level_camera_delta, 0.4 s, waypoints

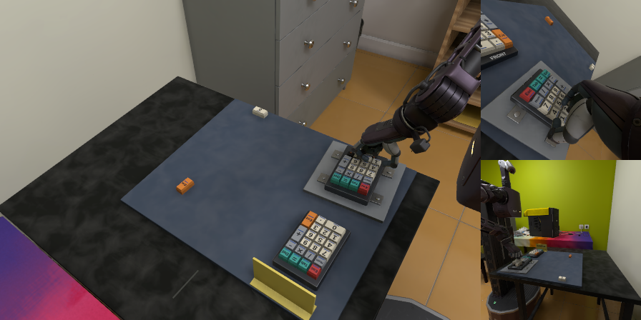R 251 597 537, 12 99 -8, -83 14 54, 16, tips 14 20 90, 14 59 91, 5 37 62, -8 34 55, -18 33 50. Base. Camera 665, -5 72 69, 100 6 0

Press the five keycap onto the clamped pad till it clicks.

R501503499500500500501t500500500i500500500m500500500r500499500l500500500 B500500500
